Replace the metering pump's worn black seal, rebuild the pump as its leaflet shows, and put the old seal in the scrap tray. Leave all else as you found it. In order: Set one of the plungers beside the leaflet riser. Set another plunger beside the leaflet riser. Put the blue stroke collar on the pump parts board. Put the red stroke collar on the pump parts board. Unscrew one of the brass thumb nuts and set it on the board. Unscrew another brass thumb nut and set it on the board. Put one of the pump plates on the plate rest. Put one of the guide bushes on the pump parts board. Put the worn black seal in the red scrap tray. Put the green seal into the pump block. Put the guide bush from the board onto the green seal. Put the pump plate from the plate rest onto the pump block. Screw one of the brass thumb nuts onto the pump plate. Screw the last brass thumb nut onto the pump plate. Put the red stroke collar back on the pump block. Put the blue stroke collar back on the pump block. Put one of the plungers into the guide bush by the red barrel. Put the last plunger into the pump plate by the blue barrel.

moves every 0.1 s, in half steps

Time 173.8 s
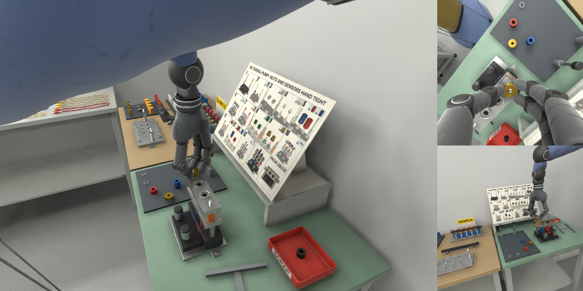C532 R480603386500600500554500584017t500478677i515517678m485516678e514486288

R498494502500542500500t500498500i500502500m500502500
R498496500t500497500i500503500m500503500
Rt500497500i500504500m500504500
Rt500496500i500507500m500507500
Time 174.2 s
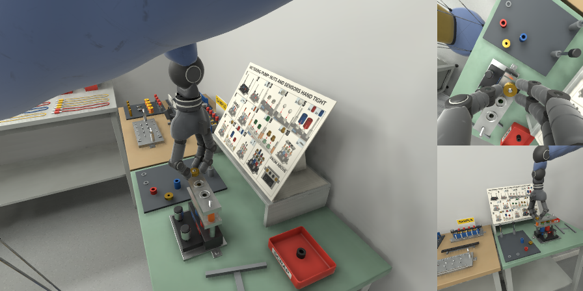C532 R480603386500600500564500577023t500475677i515520678m485519678e513485288

R496498499500500500500t500498500
Rt500500499
R496496501500486500500t500501500
R496492501500460500500
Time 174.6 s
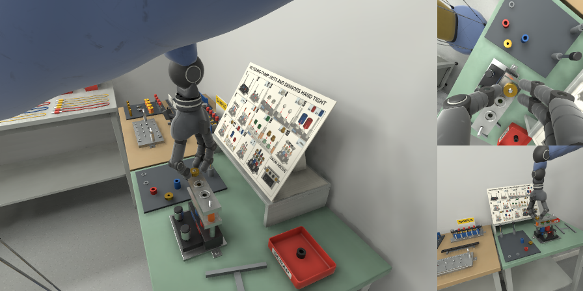C532 R480603386500600500561500579029t500473676i515525678m485525678e513485288

R498492500500436500500e497494495
R498494500500418500500e496490497
R496496501500410498500
R496498501502408498500e499498496
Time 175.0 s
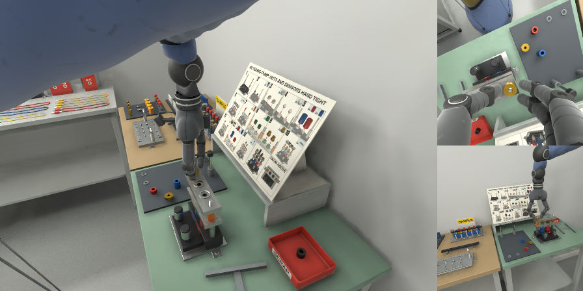C532 R480602386500600500498500600029t500473677i515525678m485525678e513483289

R496500499502408500500
R498498500500408500500e498496498
R498496500500408500500
R496496499500406498500e496492497
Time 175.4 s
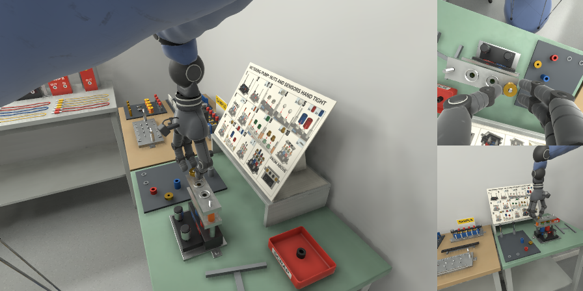C532 R480602386500600500433500574029t500473677i515525678m485525678e512481288

R496498499500408498500
R496496501500408500500e498494500
R498498502500408500500
R498498500502408498500e496494497
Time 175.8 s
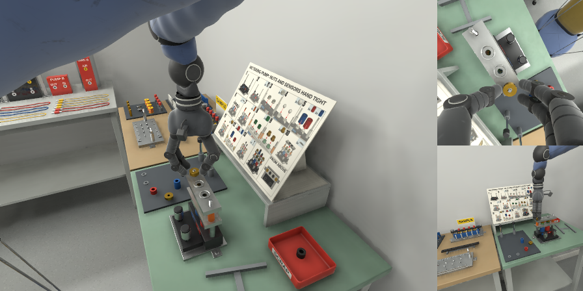C532 R480602386500600500401500512029t500473677i515525678m485525678e511479289

R496498499502408500500
R496496501500406500500e498494498
R498496502500406498500
R498496502502408498500e496492497
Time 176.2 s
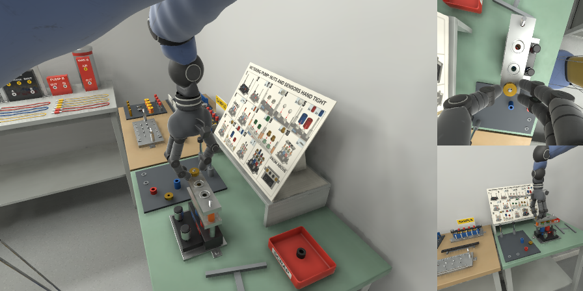C532 R480602386500600500418500443029t500473677i515525678m485525678e510477290

R496498499502408500500
R496498499500408500500
R498498500500408498500e498496500
R498496500500408498500e494488499
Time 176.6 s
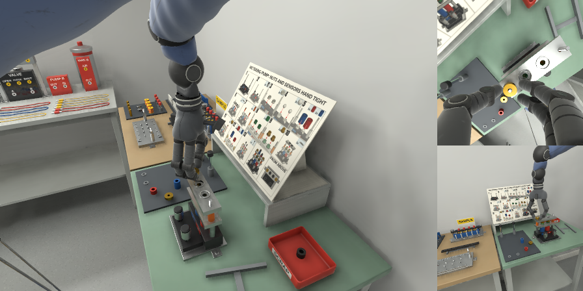C532 R480602386500600500466500406029t500473677i515525678m485525678e509475290

R496496499500408500500
R496496501502406500500e496494499
R496498501502406500500
R496498499500408500500e498494500
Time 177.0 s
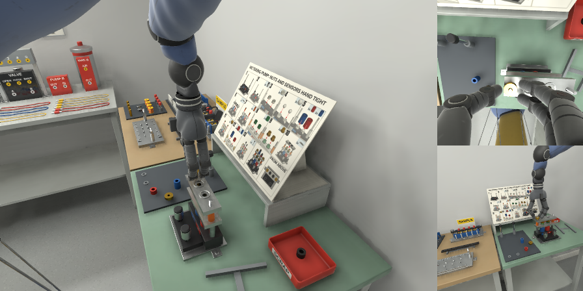C532 R480602386500600500537500407029t500473677i515525678m485525678e508472291

R498498500500408500500
R498500502502408498500e498496498
R496502499502410498500t500505500i500495500m500495500
R496500499500418500500t500506500e512526492
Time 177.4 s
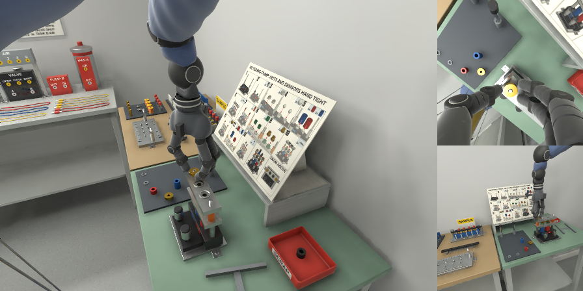C532 R480603386500600500592500460025t500476677i515523678m485523678e507470291

R498498500500434500500t500506500i500495500m500495500
R498498500500462500500t500502500i500495500m500495500
Rt500501499i500495500m500495500
Rt500501499i500495500m500495500
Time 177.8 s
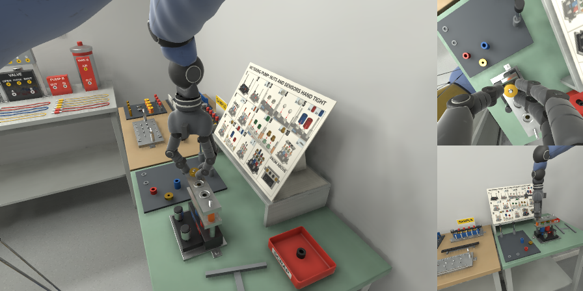C532 R480603386500600500599500483019t500477677i515518679m485518679e509473291

Rt500503499i500499499m500499499
Rt500508497i500496498m500496498
Rt500514496i500492497m500493497
Rt500516494i500489496m500490496
R496498497
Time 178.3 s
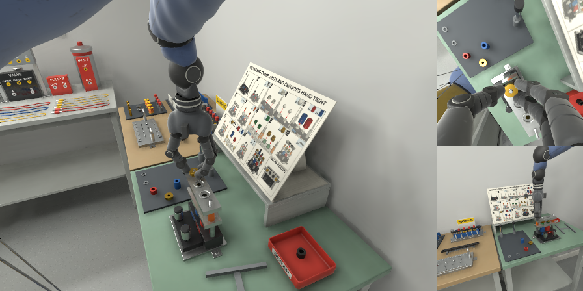C532 R480603386500600500599500483016t500479677i515518678m485517678e509473291

hold
hold
R498496498500528500500
R498496498500558500500
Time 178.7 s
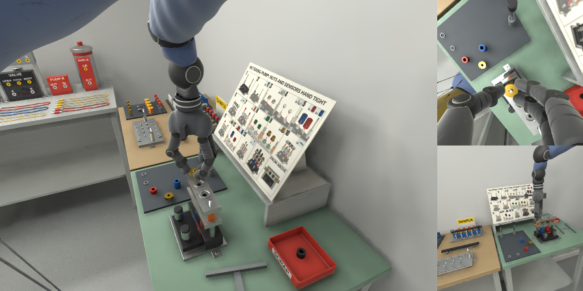C532 R480603386500600500595500469015t500479676i515517678m485516677e509474290

R498498498500578500500
R498498498498590500500e507512497
R496496497498594500500
R496496497498594500500
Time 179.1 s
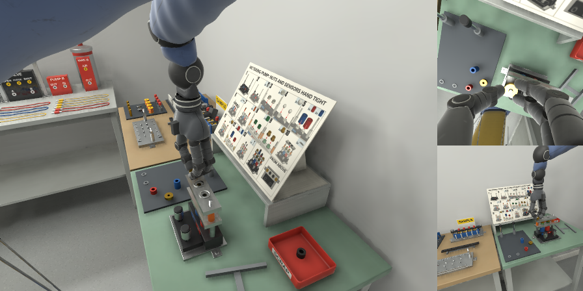C532 R480603386500600500555500417015t500479677i515517678m485516677e510476290

R496496497498594500500e505514493
R496496497498594500500
R496496497500594500500e503510494
R496496497500594500500
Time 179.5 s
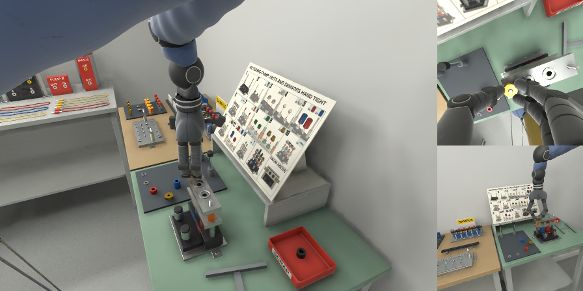C532 R480603386500600501487501401015t500479677i515517678m485516677e511479289

R494496497498594500500
R494496497498596500500e505512497
R494496497498596500500
R494496497498594502500e505514495
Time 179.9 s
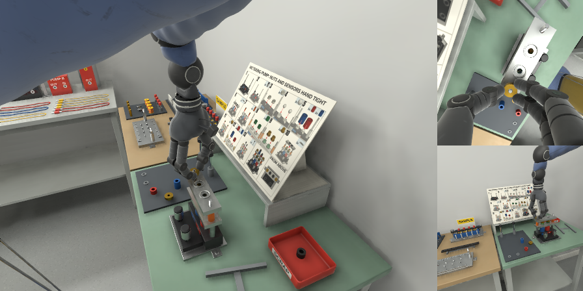C532 R480603386500600500425500434015t500478677i515516678m485515677e512481289

R494496497500594502500m500493498
R494496497500594500500e503510492
R494496497498594500500
R494496499498594502500e505512497
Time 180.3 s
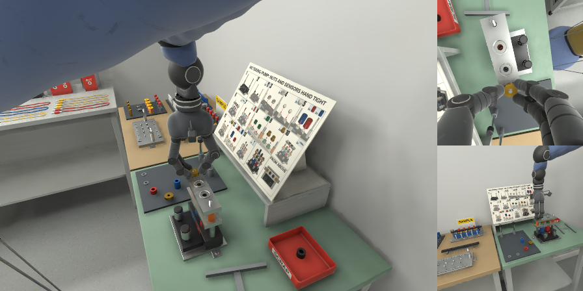C532 R480603386500600500400500499015t500478677i515516678m485516678e512483289

R494496499500594502500
R494496497500594500500e503512494
R494496499498594500500
R494496499498594502500e505512497
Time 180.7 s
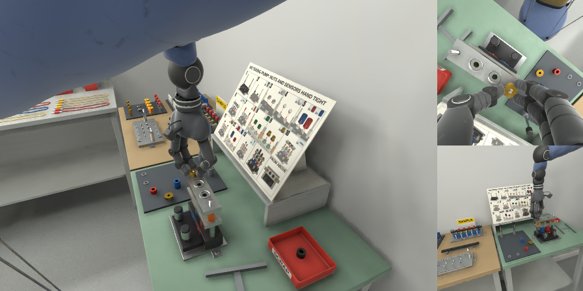C532 R480603386500600500424500565015t500479676i515516678m485516678e513484288

R494496499500594502500
R494496499500594500500e503512492
R494496499500594500500
R494496501500594500500m500491496e503512494
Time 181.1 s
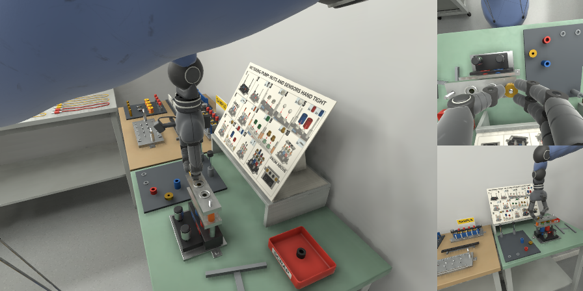C532 R480603386500600500485500599015t500479676i515517678m485517678e514486288

R496496501500594502500
R496496501500594502500t500513495e503510496
R496496501498588500500t500506498i500496499m500496499e498488502
R496496501500576500500t500499500i500499500m500500501e492476499
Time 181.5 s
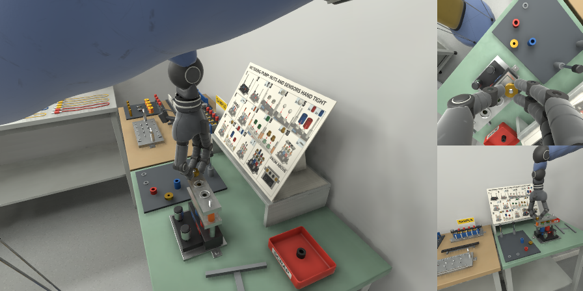C532 R480603386500600500551500586016t500479676i515517678m485517678e514486288

R496496501500550500500t500498500i500501500m500502500
R498496500500520500500t500497500i500503500m500503500
Rt500497500i500504500m500503500
R498498500500500500500t500495500i500507500m500506500
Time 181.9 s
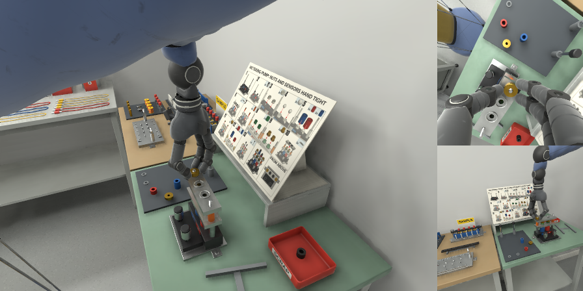C532 R480603386500600500564500577023t500475677i515520678m485521678e513484288

Rt500498500m500505500
R496496501500496500500
R496494499500472500500i500501500
R496492499500444500500e497492495
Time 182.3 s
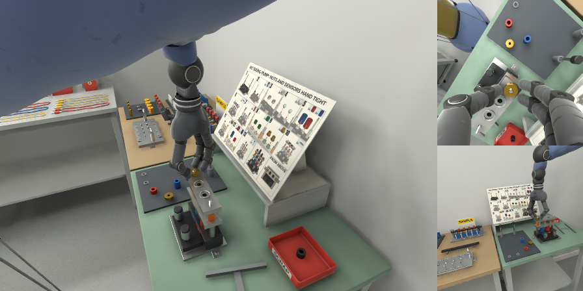C532 R480603386500600500552500586029t500474677i515525678m485525678e513484288

R496494499500424500500e497490495
R496496501502412500500
R498498500502408498500e497494495
R498498500500408498500
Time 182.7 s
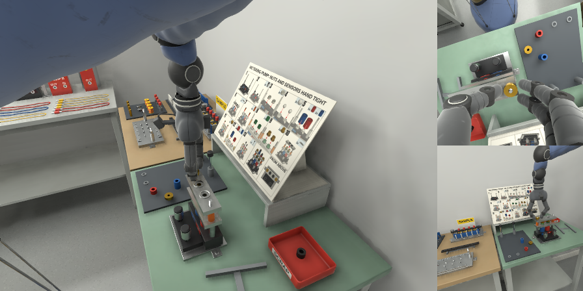C532 R480603386500600500487500599029t500474677i515525678m485525678e512481288

R496496501500408500500
R496496501500406500500e498498498
R498498500500406498500
R498498500500408498500e498494498
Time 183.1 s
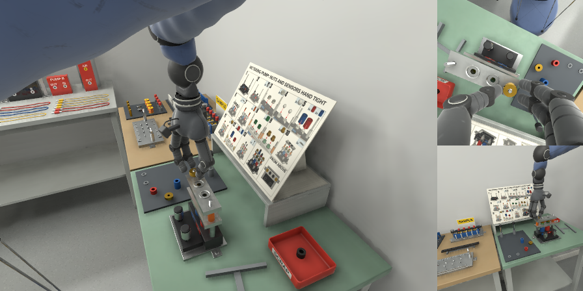C532 R480603386500600500425500566029t500474677i515525678m485525678e511480289

R496498499500408500500
R496496499500408500500e498492498
R498496502502408500500
R498496502502408500500e496494497
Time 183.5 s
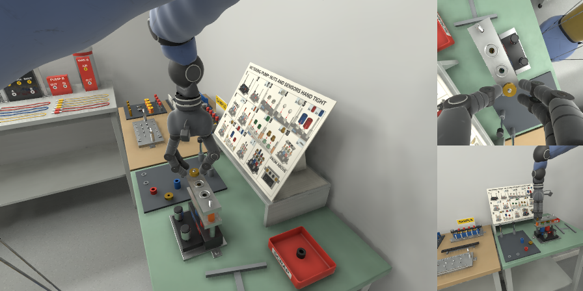C532 R480602386499600500400499501029t500474677i515525678m485525678e511478289

R496498499500408498500
R496496499500408498500e498496500
R496498501500408500500e498494498
R498498502502406500500
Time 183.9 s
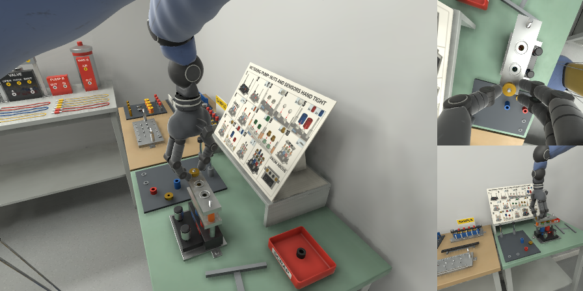C532 R480603386500600500418500442029t500474677i515525678m485525678e510475290

R498498500502406500500e497494495
R496496499500408498500
R496496499500408498500e498494500
R496498499502408500500e496494497
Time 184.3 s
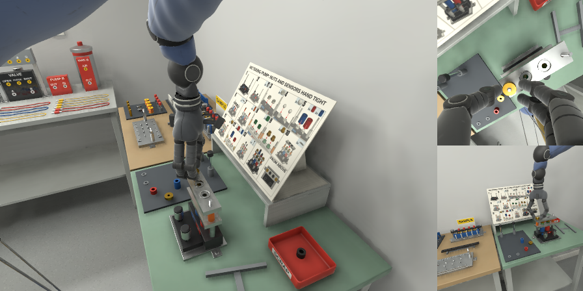C532 R480603386500600500485500401029t500474677i515525678m485525678e509473291

R498498500502408500500
R498496502500408500500
R496496501500408498500e496492501
R496498501502408498500
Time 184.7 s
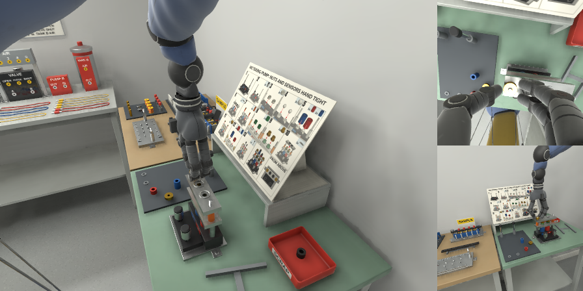C532 R480603386500600500554500416029t500474677i515525678m485525678e507471291

R496500499502406500500e496494497
R498502498500408500500t500501500i500499500m500499500
R498500500500414500500t500505500i500495500m500495500e509520495
R496500499500426500500e525556482
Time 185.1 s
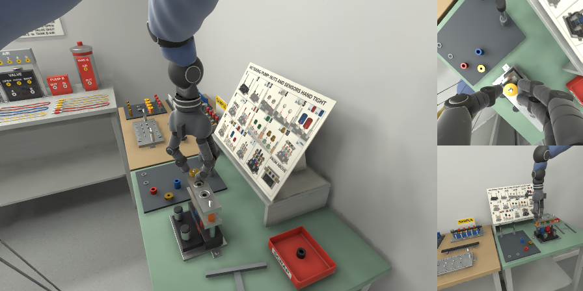C532 R480603386500600500595500468024t500476677i515523678m485523678e507470291

R498498500500450500500t500505500i500495500m500495500e525558482
Rt500505500i500494500m500495500
R498498502500496498500t500501500i500494500m500495500
R496498501i500499500m500495500
